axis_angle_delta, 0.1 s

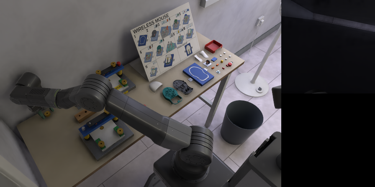R 679 386 21, 0 0 -100, 27 -96 0, 44. Base. Camera -125 396 945, 51 -38 -77, -62 -79 -2

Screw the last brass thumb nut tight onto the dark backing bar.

position: 0.0 0.0 0.0; gripper: 0.4
base: 0.0 0.0 0.0
